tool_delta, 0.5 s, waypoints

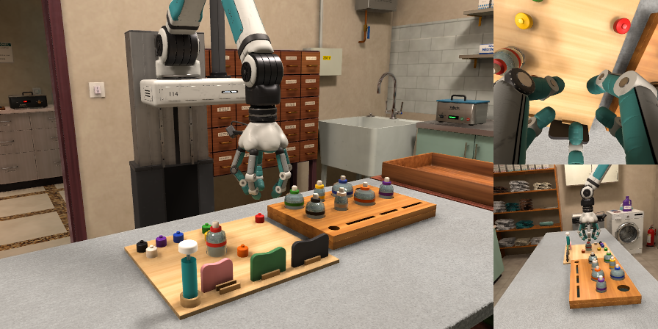R 33 253 845, 0 100 0, 99 0 -15, 50, tips 0 -34 146, 32 -10 147, 19 27 146, -19 27 146, -32 -10 146. Base. Camera 382, 0 23 97, 100 1 0

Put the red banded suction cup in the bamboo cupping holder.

R429416517500500500501t500500500i501500500m500501500r500501500l499500500 B500500500
